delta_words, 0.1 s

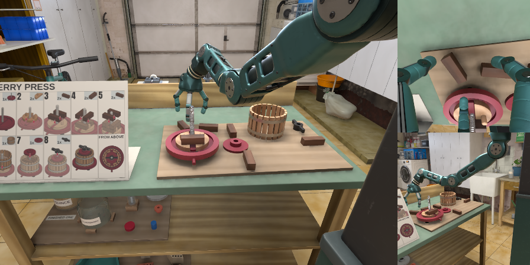R -38 373 873, -7 100 -3, 83 4 -55, 104, tips 0 -61 153, 52 30 152, -52 30 153. Base. Camera 458, 0 47 88, 100 0 0

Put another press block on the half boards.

R down 1 open 1t500500500i499500500m500500500 B500500500
